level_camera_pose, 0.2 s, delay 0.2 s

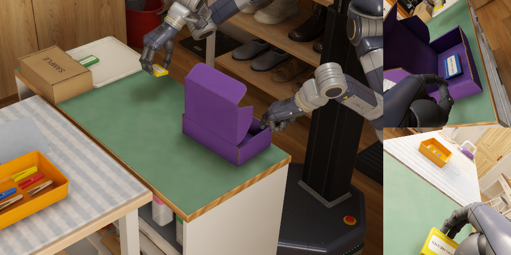R -94 1008 1671, -11 99 -10, -78 -15 -61, 40, tips 15 15 124, 23 70 126, 7 70 125, -10 42 56, -22 42 51. L 257 1015 1345, 3 100 -2, 89 -3 -46, 0, tips 33 -78 94, 29 -110 121, 5 -41 63, -10 -38 59, -22 -37 55. Base. Camera 1954, 1 59 80, 100 -1 0
R477752668489599490422485439040t500500500i500500500m500500500r500500500l500500500 L564754586503600498589497454000t500500500i500500500m500500500r500500500l500500500 B500500500

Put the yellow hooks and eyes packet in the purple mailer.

R496752653485598485430479431026t501512498i499493499m500494498r500500501l501499501
